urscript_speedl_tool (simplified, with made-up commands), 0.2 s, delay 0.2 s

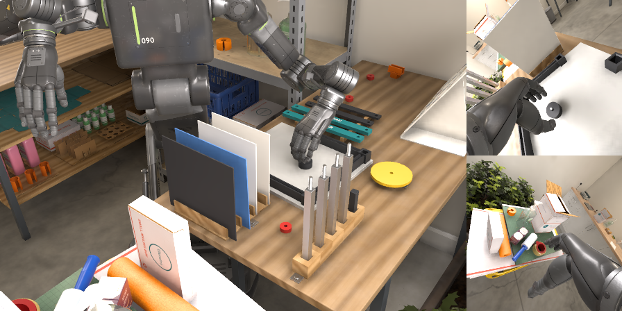R -378 468 867, 0 100 0, 6 0 -100, 96, tips 15 -12 123, 21 106 124, 4 106 125, -13 107 122, -28 104 102. L 169 763 1146, -2 100 1, 76 1 65, 56, tips 15 -12 125, 21 -82 126, 4 -83 126, -12 -83 122, -27 -85 110. Base. Camera 1629, -3 56 83, 100 5 0

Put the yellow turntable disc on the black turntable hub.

right: speedl(in_tool([0.000, 0.000, 0.000, 0.00, 0.00, 0.00]), a=5)
right: rq_move(0)
right: set_thumb([0.000, 0.000, 0.000])
right: set_index([0.000, 0.000, 0.000])
right: set_middle([0.000, 0.000, 0.000])
right: set_ring([0.000, 0.000, 0.000])
right: set_little([0.000, 0.000, 0.000])
left: speedl(in_tool([-0.001, 0.002, -0.005, 0.00, 0.00, 0.00]), a=5)
left: rq_move(106)
left: set_thumb([0.000, 0.000, 0.000])
left: set_index([0.000, 0.000, 0.000])
left: set_middle([0.000, 0.000, 0.000])
left: set_ring([0.000, 0.000, 0.000])
left: set_little([0.000, 0.000, 0.000])
set_base([0.000, 0.000, 0.00])
